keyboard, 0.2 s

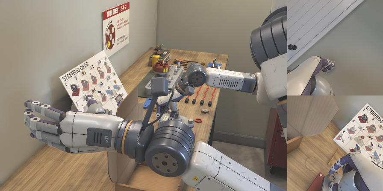R 98 615 1187, 0 100 0, -99 0 15, 4, tips 15 33 124, 26 58 126, 6 45 63, -10 43 56, -22 42 51. L -145 267 575, -58 -3 82, 81 9 58, 96, tips 15 12 123, 21 -106 124, 4 -106 125, -13 -107 122, -28 -104 102. Base. Camera 725, 1 39 92, 100 -2 0

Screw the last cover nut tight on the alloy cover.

R> q3 x4 thumb -2 -19 7 index 2 17 8
